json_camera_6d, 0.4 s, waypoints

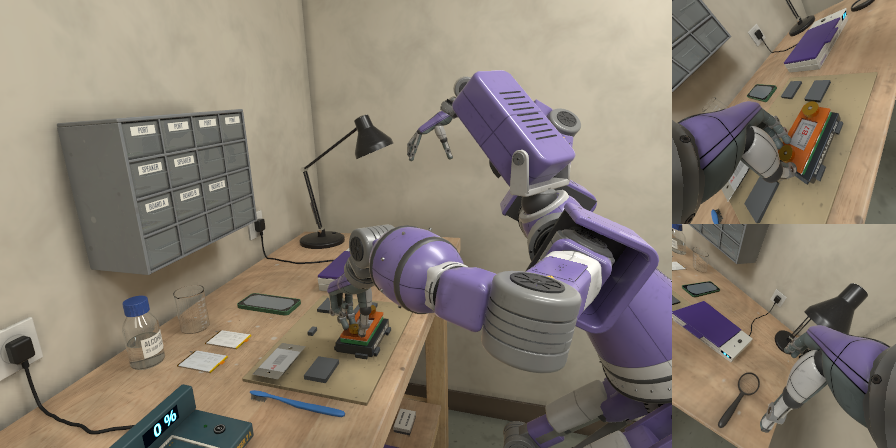R 294 -210 1380, 8 96 26, -96 0 30, 96, tips 15 -12 123, 21 106 124, 4 106 125, -13 107 122. L 38 203 885, 8 96 26, 53 17 -83, 30, tips 15 -24 124, 24 -70 126, 7 -70 126, -10 -40 66. Base. Camera 497, -8 -96 -26
{"right": {"position": [0.294, -0.210, 1.380], "rotation": [-0.286, 0.274, -0.918, -0.955, -0.004, 0.296], "gripper": 0.096, "thumb": [0.015, -0.012, 0.123], "index": [0.021, 0.106, 0.124], "middle": [0.004, 0.106, 0.125], "ring": [-0.013, 0.107, 0.122]}, "left": {"position": [0.038, 0.203, 0.885], "rotation": [0.842, -0.204, 0.500, 0.534, 0.174, -0.828], "gripper": 0.030, "thumb": [0.015, -0.024, 0.124], "index": [0.024, -0.070, 0.126], "middle": [0.007, -0.070, 0.126], "ring": [-0.010, -0.040, 0.066]}, "base": [0.000, 0.000, 0.000]}

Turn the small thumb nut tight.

{"right": {"position": [0.294, -0.210, 1.380], "rotation": [-0.286, 0.274, -0.918, -0.955, -0.004, 0.296], "gripper": 0.096, "thumb": [0.015, -0.012, 0.123], "index": [0.021, 0.106, 0.124], "middle": [0.004, 0.106, 0.125], "ring": [-0.013, 0.107, 0.122]}, "left": {"position": [0.037, 0.203, 0.885], "rotation": [0.188, -0.270, 0.944, 0.979, -0.027, -0.202], "gripper": 0.030, "thumb": [0.015, -0.024, 0.124], "index": [0.024, -0.070, 0.126], "middle": [0.007, -0.069, 0.126], "ring": [-0.010, -0.041, 0.066]}, "base": [0.000, 0.000, 0.000]}
